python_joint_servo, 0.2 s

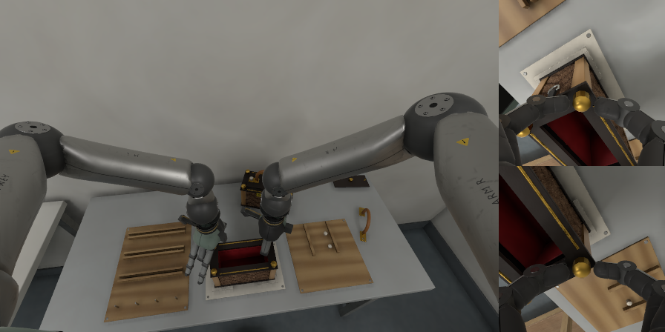R joints 93 6 -129 98 -51 -3 -165, 446 -28 125, 0 0 -100, 96 -27 0, 23, tips 0 -21 129, 23 103 129, 0 19 131, -23 100 132. L joints 80 32 -114 111 -65 -18 -36, 409 144 125, 0 0 -100, 93 -37 0, 23, tips 0 21 129, 23 -101 130, 0 -19 130, -23 -102 129. Torso joints 929. Base. Camera 135 8 828, 66 6 -75, 9 -100 0
right.servo_j([1.616, 0.105, -2.255, 1.702, -0.886, -0.044, -2.876])
right.gripper.move(0.023)
right.move_thumb(0.000, -0.021, 0.129)
right.move_index(0.023, 0.103, 0.129)
right.move_middle(0.000, 0.019, 0.131)
right.move_ring(-0.023, 0.100, 0.132)
left.servo_j([1.401, 0.566, -1.983, 1.933, -1.143, -0.311, -0.621])
left.gripper.move(0.023)
left.move_thumb(0.000, 0.021, 0.129)
left.move_index(0.023, -0.101, 0.130)
left.move_middle(0.000, -0.019, 0.130)
left.move_ring(-0.023, -0.102, 0.129)
torso.move(0.929)
base.move(0.000, 0.000, 0.000)

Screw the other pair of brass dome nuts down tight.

right.servo_j([1.615, 0.105, -2.252, 1.700, -0.889, -0.043, -2.869])
right.gripper.move(0.013)
right.move_thumb(0.000, -0.016, 0.129)
right.move_middle(0.000, 0.014, 0.131)
right.move_ring(-0.023, 0.103, 0.130)
left.servo_j([1.402, 0.566, -1.984, 1.933, -1.142, -0.308, -0.631])
left.gripper.move(0.013)
left.move_thumb(0.000, 0.016, 0.129)
left.move_index(0.023, -0.103, 0.128)
left.move_middle(0.000, -0.014, 0.130)
left.move_ring(-0.023, -0.103, 0.129)
